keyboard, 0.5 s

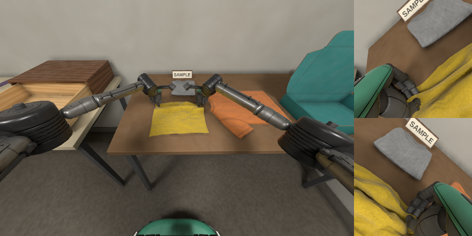R 127 439 541, -1 100 0, 0 0 100, 2, tips 16 41 121, 21 57 124, 4 58 124, -13 57 122, -28 59 109. L -106 439 542, 0 100 0, 0 0 -100, 4, tips 16 -39 122, 20 -58 124, 4 -60 124, -12 -58 122, -27 -60 109. Base. Head 0 36. Camera 452, 0 71 70, 100 0 0

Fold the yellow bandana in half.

R> r5 w2 i1 z8 thumb 0 -3 1 index 0 1 1 ring 0 -1 0 little 0 -1 0 L> r4 w1 i1 z24 thumb 0 11 2 index 0 -12 2 middle 0 -9 2 ring 0 -7 0 little 0 -8 0
